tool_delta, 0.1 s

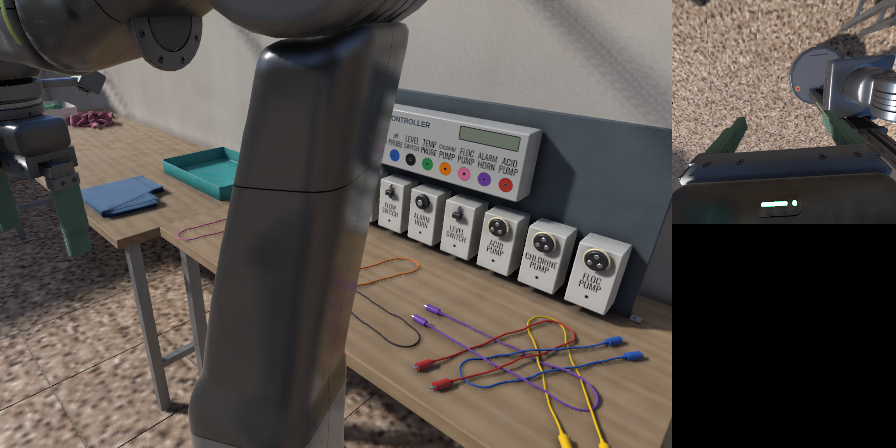R -309 214 429, 0 100 0, 89 0 -46, 110. Base. Camera 615, 1 43 90, 100 -1 0

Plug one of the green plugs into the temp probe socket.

R500500500500500500500 B527549480
